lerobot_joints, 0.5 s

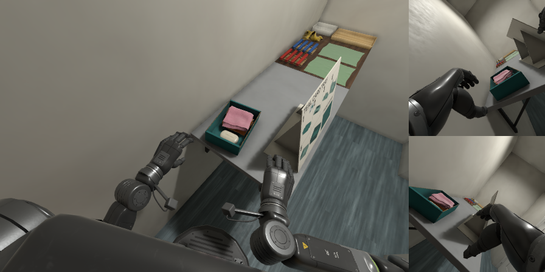R joints 25 38 -84 138 -48 -101 81, 335 -120 932, 61 -8 -79, 78 -10 62, 93, tips 15 -7 125, 22 101 126, 4 101 126, -12 102 122, -28 101 104. L joints -30 8 -1 135 32 -23 -25, 358 158 932, 69 -21 -69, -66 20 -72, 62, tips 15 -8 125, 21 -86 126, 4 -86 125, -13 -86 122, -27 -88 109. Torso joints 346. Base. Head 14 52. Camera 66 18 1430, 59 15 -79, 24 -97 0
{"right_j1.pos": 24.8, "right_j2.pos": 37.7, "right_j3.pos": -83.7, "right_j4.pos": 137.9, "right_j5.pos": -48.1, "right_j6.pos": -100.5, "right_j7.pos": 81.0, "right_grip.pos": 97, "right_thumb_x.pos": 14.5, "right_thumb_y.pos": -7.1, "right_thumb_z.pos": 124.5, "right_index_x.pos": 21.6, "right_index_y.pos": 101.5, "right_index_z.pos": 125.7, "right_middle_x.pos": 3.7, "right_middle_y.pos": 100.6, "right_middle_z.pos": 125.7, "right_ring_x.pos": -12.4, "right_ring_y.pos": 102.0, "right_ring_z.pos": 122.1, "right_little_x.pos": -27.7, "right_little_y.pos": 101.0, "right_little_z.pos": 104.1, "left_j1.pos": -30.1, "left_j2.pos": 8.3, "left_j3.pos": -1.4, "left_j4.pos": 135.3, "left_j5.pos": 32.4, "left_j6.pos": -23.3, "left_j7.pos": -25.1, "left_grip.pos": 65, "left_thumb_x.pos": 15.0, "left_thumb_y.pos": -8.2, "left_thumb_z.pos": 124.6, "left_index_x.pos": 20.8, "left_index_y.pos": -85.7, "left_index_z.pos": 125.6, "left_middle_x.pos": 4.0, "left_middle_y.pos": -85.7, "left_middle_z.pos": 125.2, "left_ring_x.pos": -12.7, "left_ring_y.pos": -86.0, "left_ring_z.pos": 121.7, "left_little_x.pos": -27.3, "left_little_y.pos": -88.0, "left_little_z.pos": 109.5, "t1.pos": 346.0, "forward.pos": 0.0, "left.pos": 0.0, "turn_left.pos": 0.0, "pan.pos": 14.1, "tilt.pos": 52.1}

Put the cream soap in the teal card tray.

{"done": true}
